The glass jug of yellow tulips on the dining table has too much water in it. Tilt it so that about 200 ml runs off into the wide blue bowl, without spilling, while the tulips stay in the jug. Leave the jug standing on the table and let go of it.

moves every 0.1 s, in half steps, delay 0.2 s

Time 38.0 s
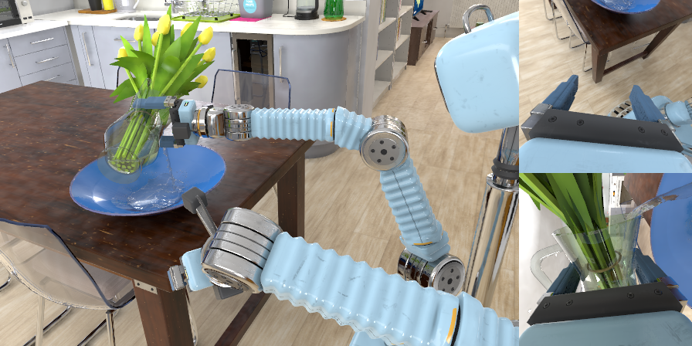C528 R429584485401501512503598517091e564591457 L476608381469568567591501542094e566595319

hold
hold
hold
hold
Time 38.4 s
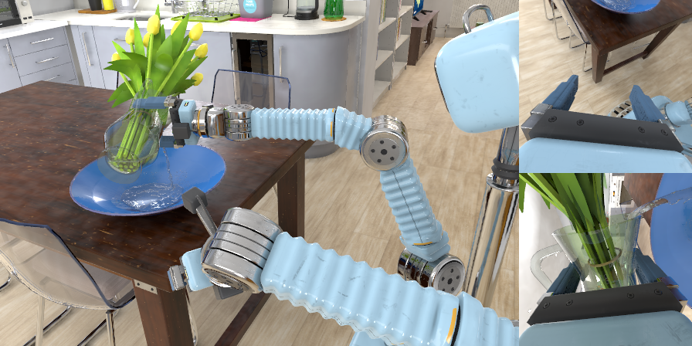C528 R429584485401501512503598517091e564591458 L476608381469568567591501542094e566595319

hold
hold
hold
hold
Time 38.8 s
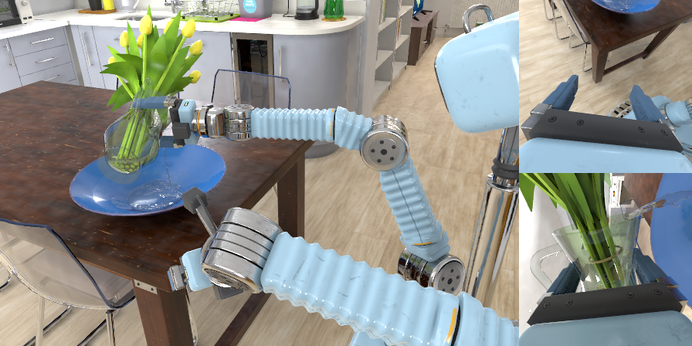C528 R429584485401500512502598517091e564591457 L476608381469568567591501542094e566595319

hold
hold
hold
hold
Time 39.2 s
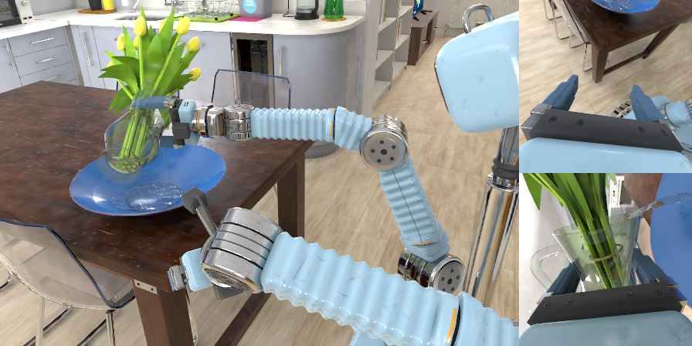C528 R429584485401500512502598517091e564591458 L476608381469568567591501542094e566595319

hold
hold
R504490501498500502500
R504490501504500503500
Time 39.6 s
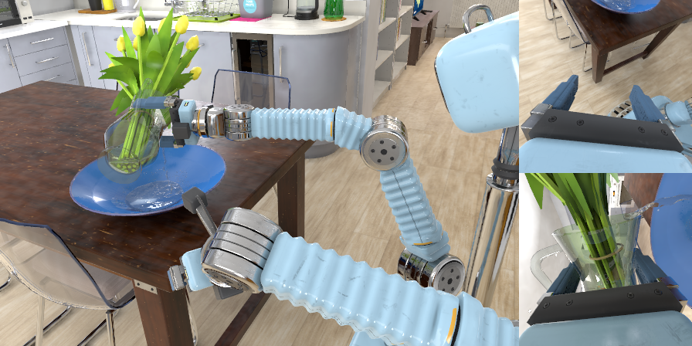C528 R429584485401500512502598517091e564591457 L476608381469568567591501542094e566595319

R504488501512500500500
R502488500518500499500
R504486501527500499500
R506484503531502500500
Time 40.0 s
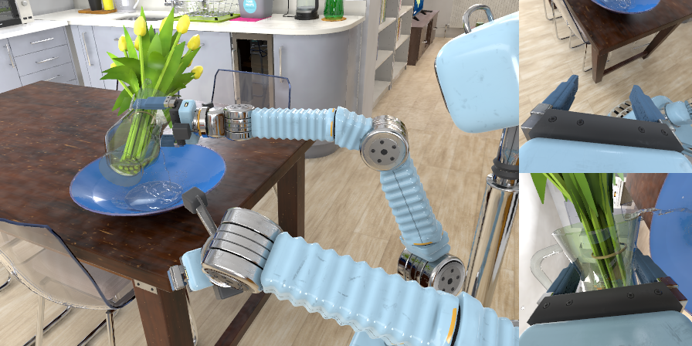C528 R429584485401501511504596528091e564591457 L476608381469568567591501542094e566595319

R512484512535502499500
R518482524535504497500
R529474540540508495500
R537478550538510493500
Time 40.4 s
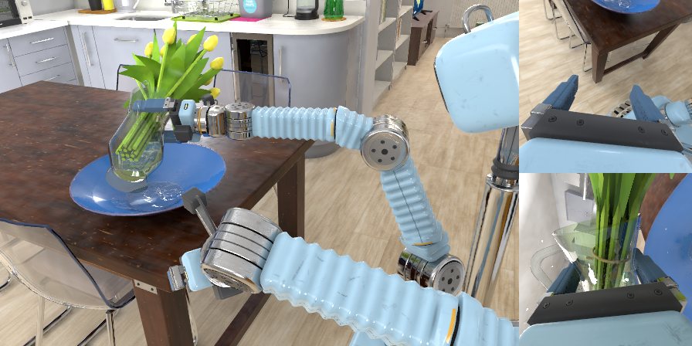C528 R430583487401501513507586550091e565591457 L476608381469568567591501542094e566595319

R548474568534514494500
R556474578534516494500
R563474586534518494500
R564474590534520492500
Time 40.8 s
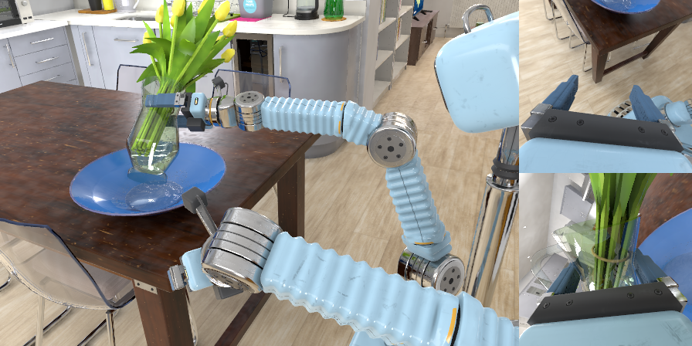C528 R438581499402503521517570570091e570589458 L476608381469568567591501542094e566595319

R566474592534518492500
R566476592534520492500
R570476599532522492500
R572480600530520492500
